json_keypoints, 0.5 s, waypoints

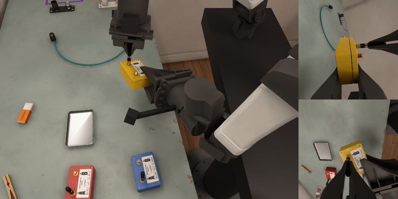R 414 -100 178, 13 25 -96, -99 7 -11, 7. L 384 -70 123, 42 -89 -15, -12 -22 97, 28. Camera 381 296 559, -2 -56 -83, -100 2 1
{"right": {"points": [399.0, -129.8, 292.9, 427.9, -101.2, 179.2, 400.8, -99.2, 176.1]}, "left": {"points": [333.4, 37.2, 141.2, 381.1, -75.4, 145.8, 386.7, -64.9, 99.8]}}

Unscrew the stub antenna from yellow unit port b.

{"right": {"points": [399.8, -130.4, 293.2, 420.6, -93.7, 180.4, 407.6, -108.0, 175.2]}, "left": {"points": [333.2, 36.9, 141.3, 381.1, -74.8, 141.0, 385.5, -66.5, 104.7]}}
